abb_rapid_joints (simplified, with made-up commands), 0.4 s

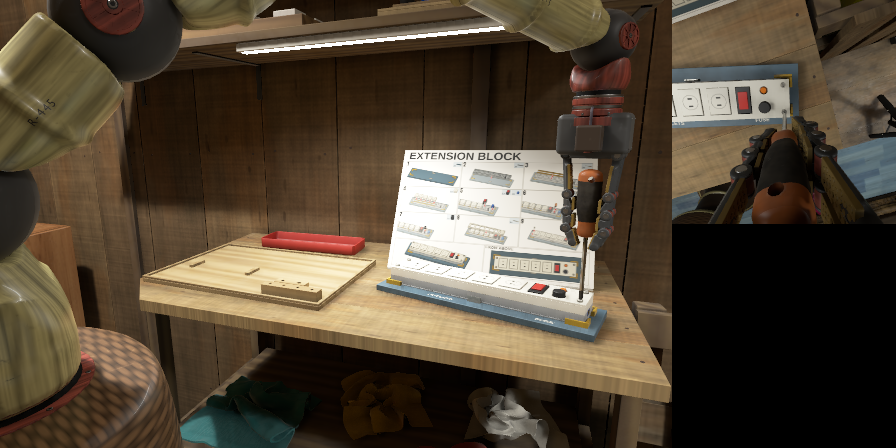R joints 29 43 13 51 0 72 149, 706 -380 959, 0 0 -100, 4 -100 0, 27. Torso joints 140. Base. Camera -48 -530 1130, 74 64 -21, 65 -76 -2
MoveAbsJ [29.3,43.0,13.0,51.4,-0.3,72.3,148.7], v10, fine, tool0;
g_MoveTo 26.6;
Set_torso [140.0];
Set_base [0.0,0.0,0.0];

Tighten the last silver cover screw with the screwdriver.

MoveAbsJ [29.6,43.2,12.7,50.9,-0.2,72.5,100.9], v20, fine, tool0;
g_MoveTo 0.0;
